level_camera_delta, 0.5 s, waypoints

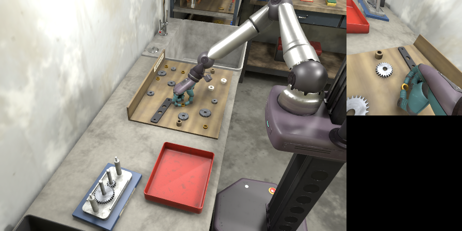R 56 829 956, 5 98 -17, -96 0 -27, 6, tips 18 31 106, 18 62 108, 6 44 69, -10 40 62, -21 40 56. Base. Camera 1697, 1 68 73, 100 -1 0

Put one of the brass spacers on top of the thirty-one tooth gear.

R501467500500500500494t500502498i501495498m500500495r500501495l500501497 B500500500
